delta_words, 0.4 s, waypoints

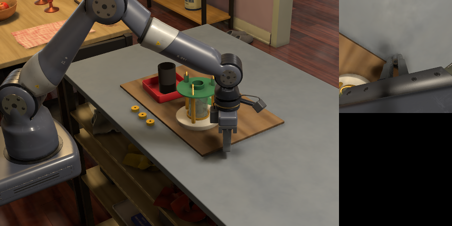R 122 801 1135, 0 100 -1, -8 -1 -100, 14. Base. Camera 842, -2 52 85, 100 4 0

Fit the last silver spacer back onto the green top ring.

R left 47 up 108 away 79 ccw 10 close 14 B500500500
